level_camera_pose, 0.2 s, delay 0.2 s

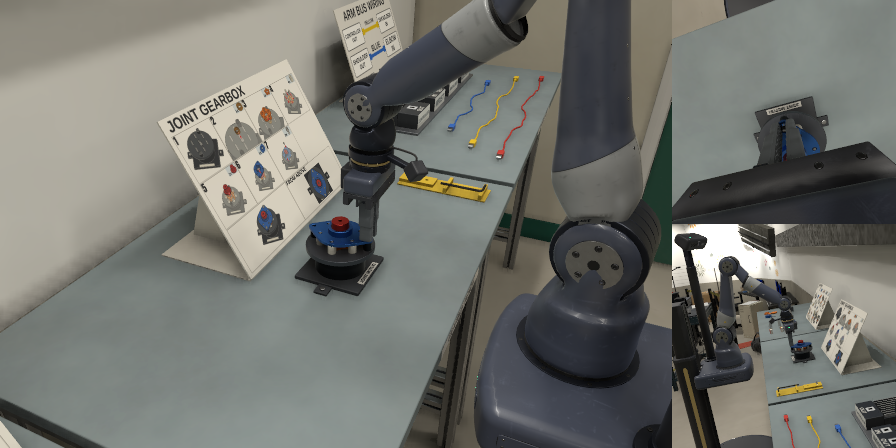R 55 492 810, 0 100 0, -41 0 -91, 9. Base. Camera 584, 0 51 86, 100 0 0
R514623452500600500459500409009 B500500500

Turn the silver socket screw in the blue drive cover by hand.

R513623452500600500481500402014
